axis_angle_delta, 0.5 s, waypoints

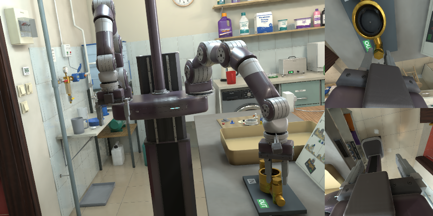R 311 -160 1133, 0 0 -100, 0 -100 0, 94. L 546 378 956, 0 -1 -100, 43 90 -1, 36. Base. Camera 1439 121 1394, -98 -8 -20, -6 99 -11

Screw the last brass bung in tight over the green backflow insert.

right position: 0.0 0.0 0.0; rotation: -0.26 -0.97 -0.04 0.1
left position: 0.0 0.0 0.0; rotation: 0.02 0.00 1.00 15.8; gripper: 1.4
